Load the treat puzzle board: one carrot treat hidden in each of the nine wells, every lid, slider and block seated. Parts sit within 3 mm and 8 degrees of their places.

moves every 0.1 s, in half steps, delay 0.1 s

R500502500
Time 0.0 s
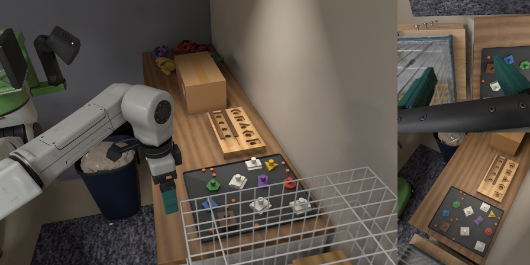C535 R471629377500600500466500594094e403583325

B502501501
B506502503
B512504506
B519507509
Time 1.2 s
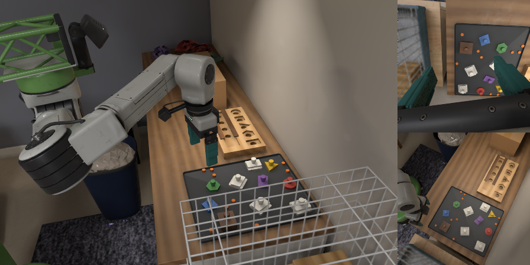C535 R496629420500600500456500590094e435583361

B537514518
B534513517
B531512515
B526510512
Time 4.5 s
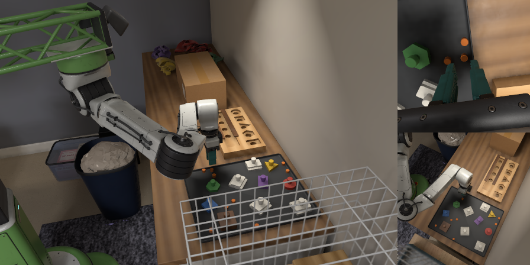C535 R496698486500600500477500597024e476624404

hold
R500502500
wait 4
R499504502
hold
hold
hold
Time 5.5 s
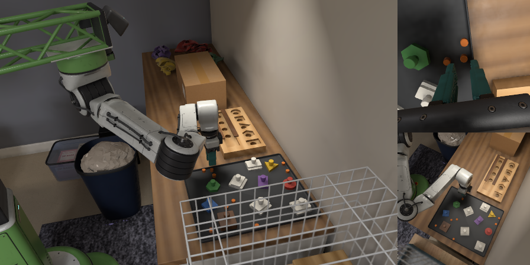C535 R496698486500600500477500597024e476624404

R499516502
R497532500
R497542500
R498540499
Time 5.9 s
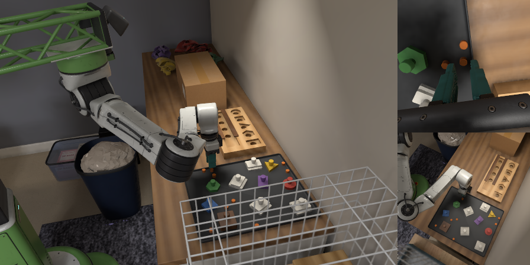C535 R496702486500600500477500597024e476626405

R497530500
R500518500
hold
hold
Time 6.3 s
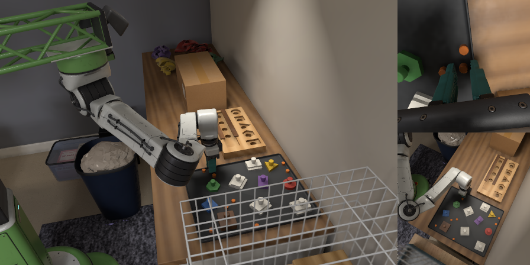C535 R496707486500600500477500597024e475630405

hold
R500502500500500500491
hold
hold
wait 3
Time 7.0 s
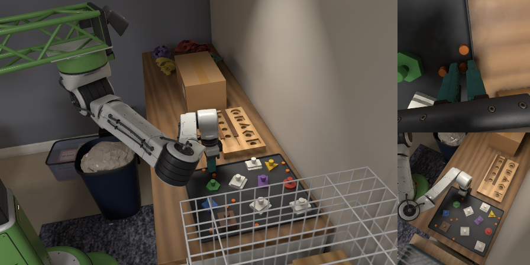C535 R496707486500600500477500597015e475631405

R497502500500500500496
hold
hold
R500502500
hold
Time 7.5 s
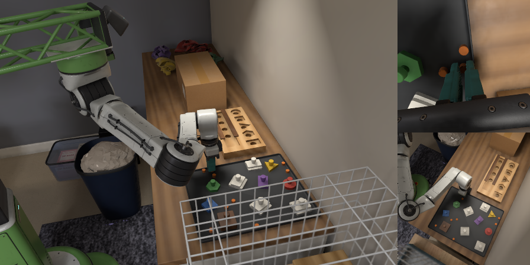C535 R496707486500600500477500597011e475631405

hold
R500500500500500500513
R500498500
R500498500
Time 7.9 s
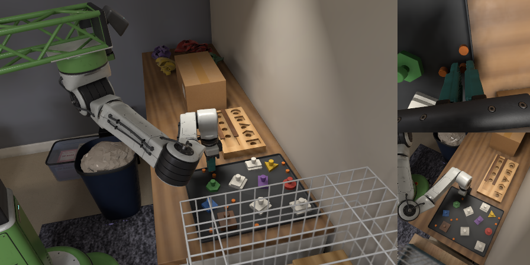C535 R496707487500600500477500597011e475631405

hold
hold
hold
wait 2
R500506500
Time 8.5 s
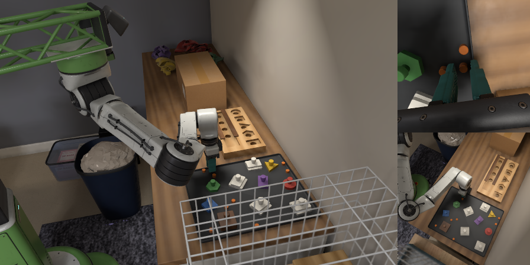C535 R496707487500600500477500597024e475630405

R500510500e503494503
R500510500
hold
hold
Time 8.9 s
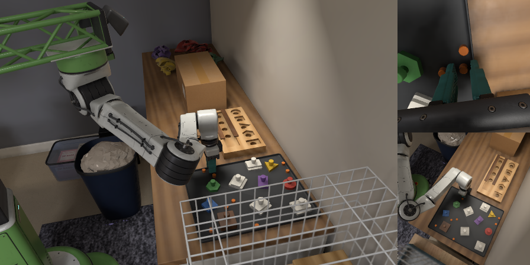C535 R496708487500600500477500597024e476630405

R500504500500500500490
hold
hold
hold
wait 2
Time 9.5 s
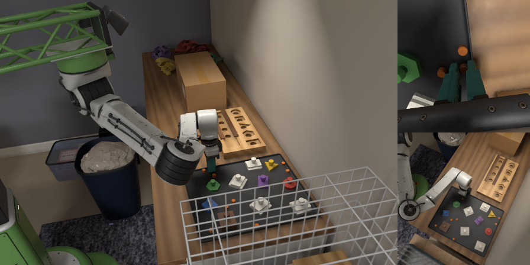C535 R496708487500600501477499597015e476630406

R500502497498500499497
hold
R500504497499500502497
R500504500
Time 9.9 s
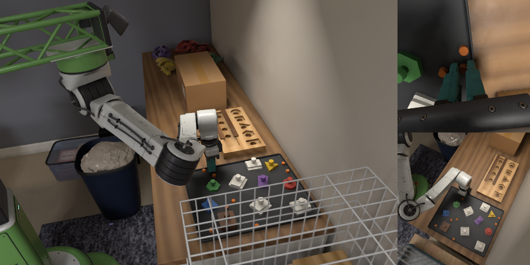C535 R496708486500600500477500597014e476630405

R500504500500500500500
hold
hold
R500486500
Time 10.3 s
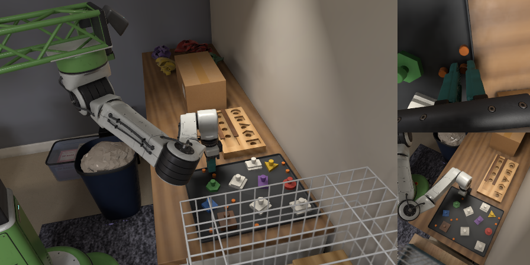C535 R496708486500600500477500597014e476630405

R501470506
R504454529
R507448558500502500500
R511452581
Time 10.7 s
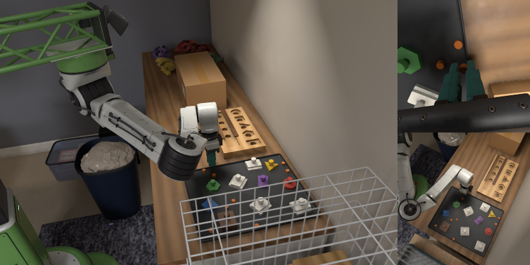C535 R497700490500600500477500597014e477627407

R512462595e561482584
R514472602e559484592
R514476602e552488597
R513482604500502500500e544496598
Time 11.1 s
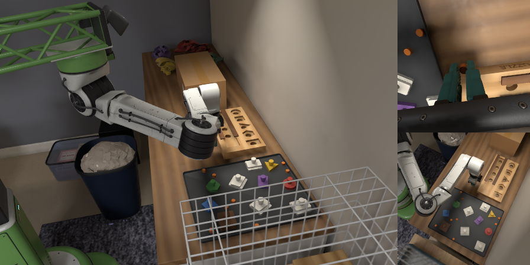C535 R500692513500600500478500597014e492624428

R512486605e538492601
R515490605
R515490605
R515494605501502498500
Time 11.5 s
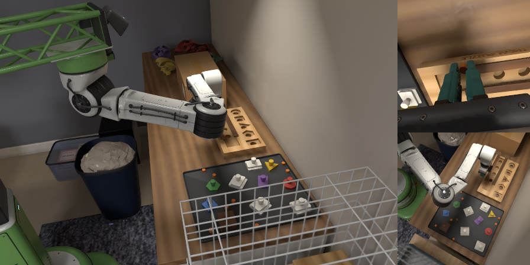C535 R502689533500600499478501598014e497623445

R513498607
R515502605e506490603
R515504605
R515506605
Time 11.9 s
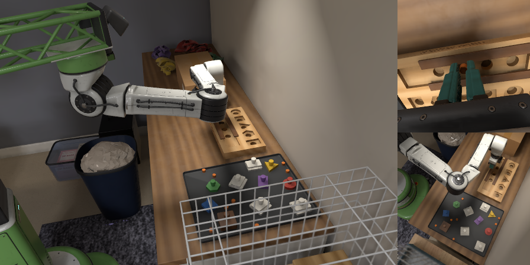C535 R505689555500600499479501598014e500623467

R513514604500502500500
R512522590
R510528573e479502573
R509530543
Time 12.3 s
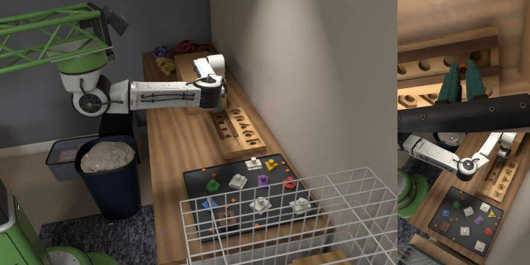C535 R507692577499600499480501598014e495625493

R506530521
R503522505
hold
hold
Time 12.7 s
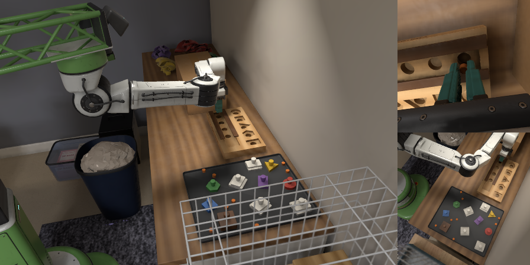C535 R508696580500600499480501598014e494626496

R501502498503500500500
hold
hold
R497516500
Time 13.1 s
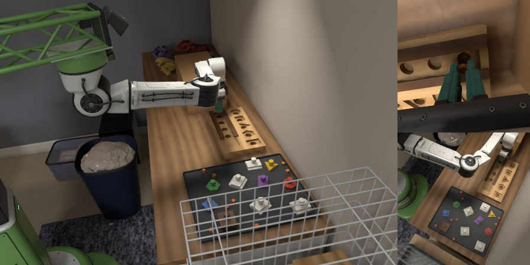C535 R508696580500600500480500598014e494627495

R497530500
R497538500
R500536500
R500526500
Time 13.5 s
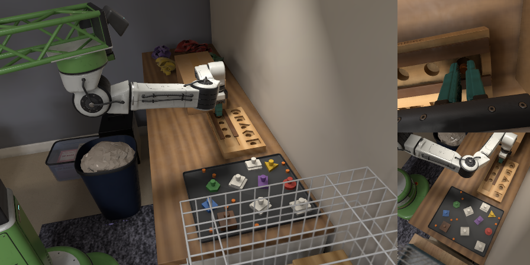C535 R508702580500600500480500598014e493629496

R500514500500500500503
hold
hold
hold
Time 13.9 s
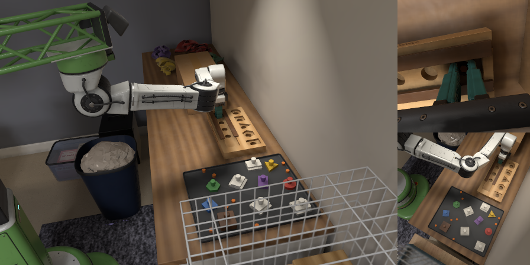C535 R508705580500600500480500598017e492631496

hold
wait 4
R500486500
R501470496e509474495
R515454476e519464474
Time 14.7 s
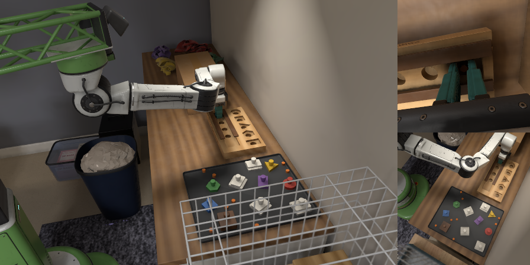C535 R508704580500600500480500598017e492631496

R531448453500500500507
R547456430
R553470419
R557482412499502502500e518478424
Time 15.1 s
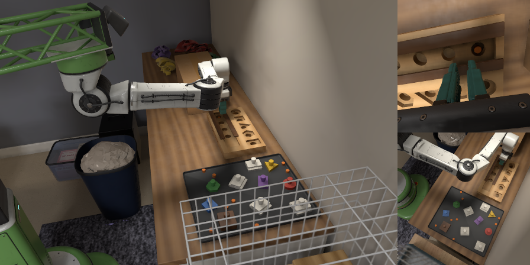C535 R514693571500600501480500598018e497625487

R559488409
R561492410
R559496409
R559496409e504488436
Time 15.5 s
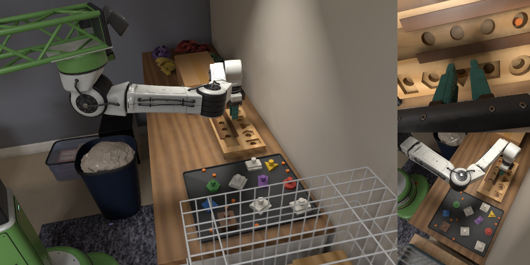C535 R526690552500600500481500598024e500623471

R561500410e501484439
R561502410e499488442
R559504409e496494445
R561504410e493492448
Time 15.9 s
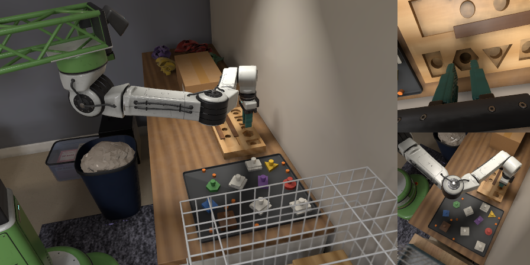C535 R539690533499600500481500598024e500621458

R560506412
R561508410498502499500
R559510409
R558514410e494496472
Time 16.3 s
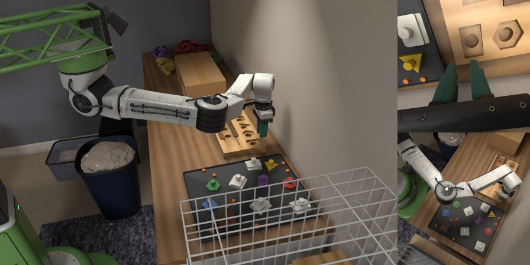C535 R552690514500600500481500598024e498621448

R558516413e497496482
R553518422e496498486
R543522435
R528524456
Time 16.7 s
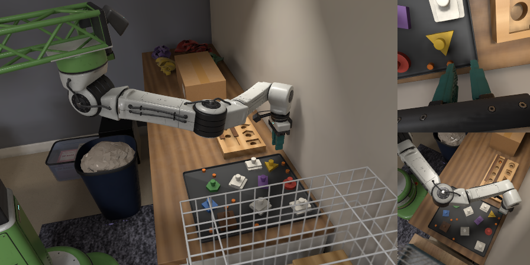C535 R565694495500600500482500598024e497622444

R516526477
R505518491
hold
hold
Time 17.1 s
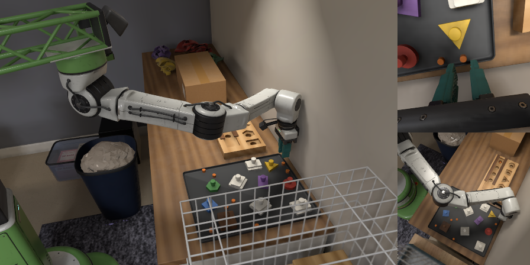C535 R568698490500600500481500598024e497624444

R501504498
hold
hold
R503522500500496500500
R504540498500492500500
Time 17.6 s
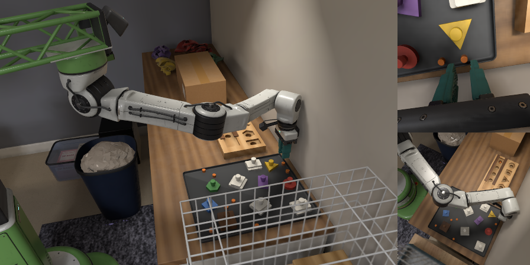C535 R568698490501600500481500598024e497624444

R501556498500494503500
R504502501500500500500
hold
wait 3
R497504500
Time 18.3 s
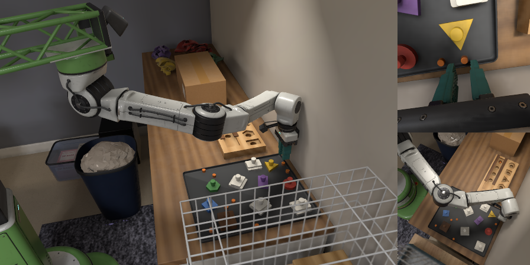C535 R568699490500600500480500598024e497625445

R491504498
R484504497
R484502497
hold
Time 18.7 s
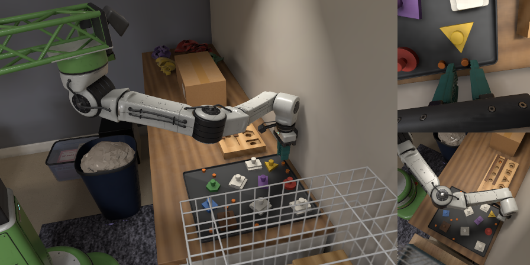C535 R566699490501600500480500598024e496626441

hold
hold
hold
R504504501501500496500
R512510502502500491500
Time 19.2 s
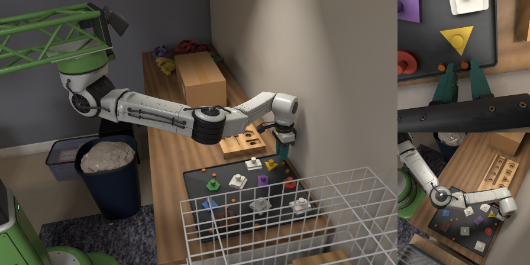C535 R566700490502600500480500598024e496626441

R514518501502500488500
R512526502502500488500
R507532501
R503536500503500497500
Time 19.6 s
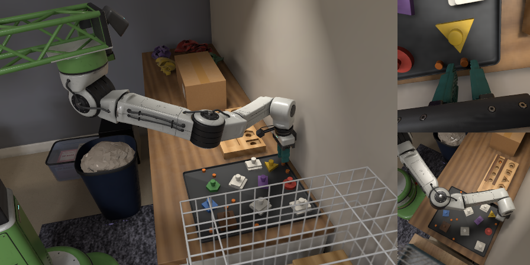C535 R568704490508600501480500598024e495629440

R502528501
R500516500
R499508502
hold
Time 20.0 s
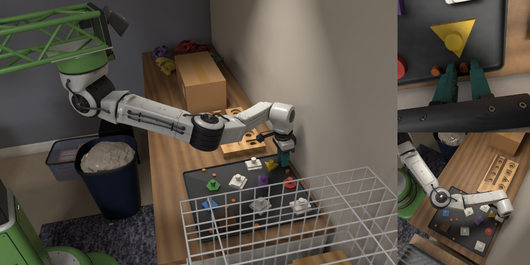C535 R569708490509600502480500598024e495631441

hold
R500502500500500500491
hold
hold
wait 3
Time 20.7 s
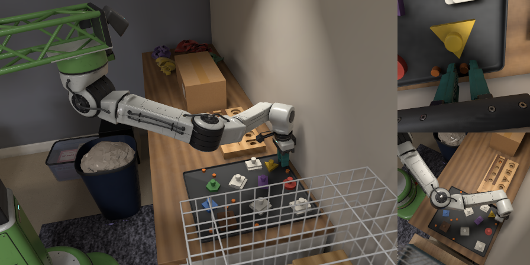C535 R569708490509600502480500598015e495632441

R500502500500500500497
hold
R500502500500500500497
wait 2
R500486500
R497466503
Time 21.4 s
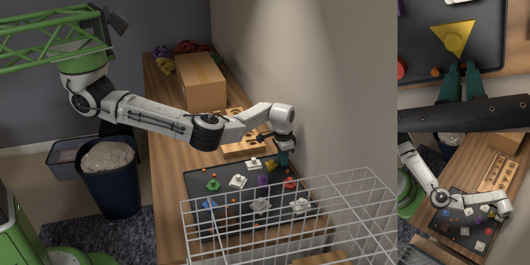C535 R568708490509600502480500598014e495632441

R484446520e506462484
R469440541
R452444562
R443456575
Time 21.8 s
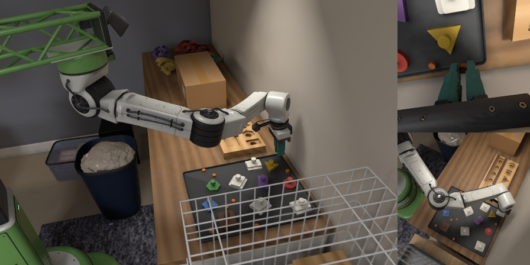C535 R563695498509600502480500598014e495625438

R438468581e507480514
R436474584500502500500e509484523
R433482585e512490533
R432488586e511494537
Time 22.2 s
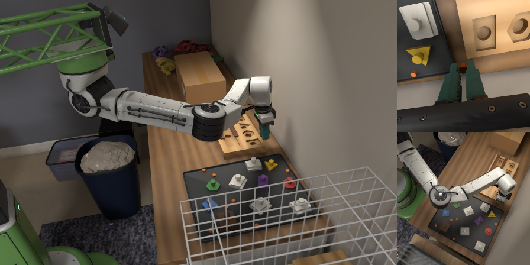C535 R549689516510600502481500598014e497623443

R435492586e511494543
R435494586e510496547
R435498586e510500554
R433500588e507502558
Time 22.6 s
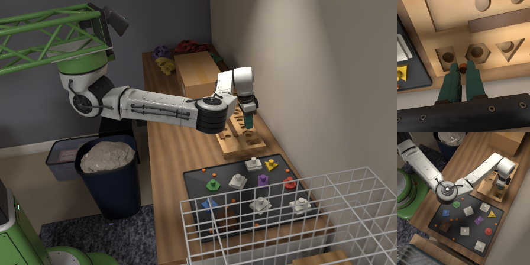C535 R537687531510600502481500598014e499622450

R433504588e506502565
R433508588e502508567
R433514585502502501500e500512570
R436518582e497510570
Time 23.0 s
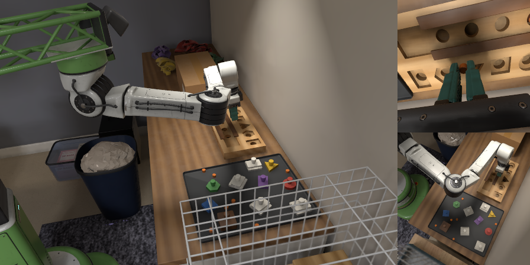C535 R521689552509600502481500598014e499625467

R445526574e495508569
R455532561e493512556
R470534537e492518538
R486530517
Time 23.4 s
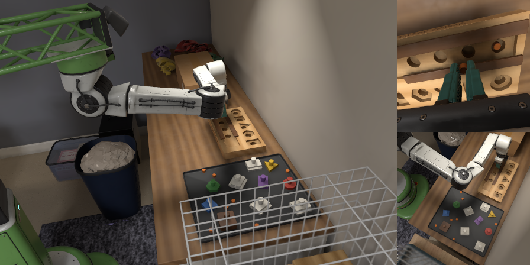C535 R512694564509600502482500598014e498627477

R496520505
hold
hold
R500502500
hold
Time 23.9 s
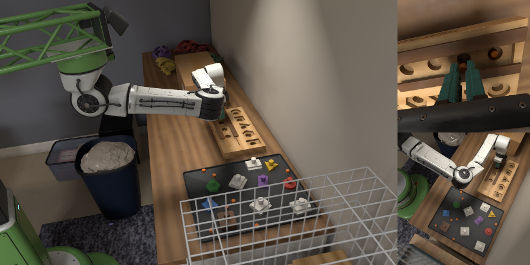C535 R511697565509600502482499598014e497629479

R500508500
R500520500
R499532502
R499534502
R498528499
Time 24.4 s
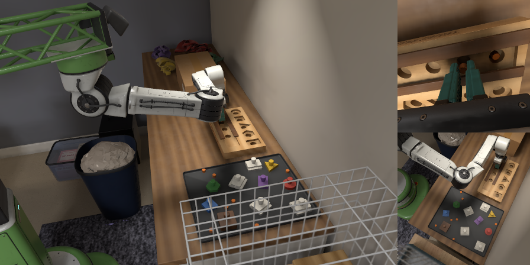C535 R511701566509600502482499598014e496633480

R498518499
R500510500498500499503
hold
R500502500500500500500
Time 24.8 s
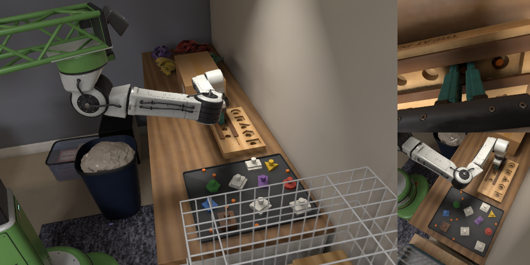C535 R510704566509600502482500598014e496634480

hold
hold
hold
hold
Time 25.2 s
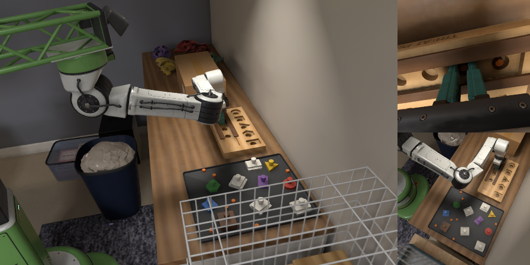C535 R510704566509600502482500598017e496634480

hold
R500486500
R503470497e508476494
R516454477e513464475
R530448454500500500508e516464456
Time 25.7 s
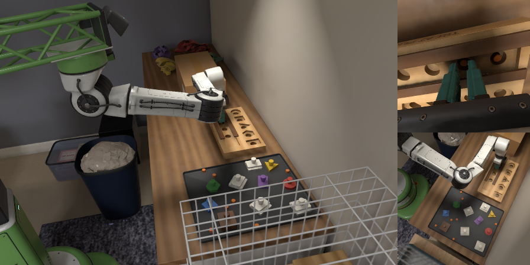C535 R511700565509600502482500598017e497632479

R545456433e514470436
R552470421499498502500e508478427
R558482413e504482423
R558490413e500484425
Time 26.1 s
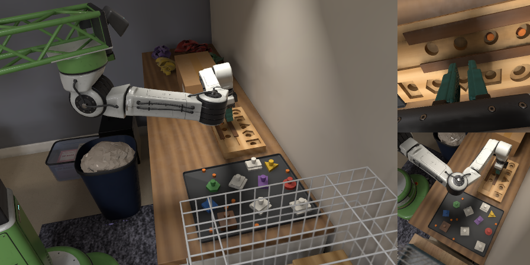C535 R522691548509600502481500598025e499626463

R558494413500498500500e497484428
R560496412e495486431
R558498410e494486438
R560502412499498502500
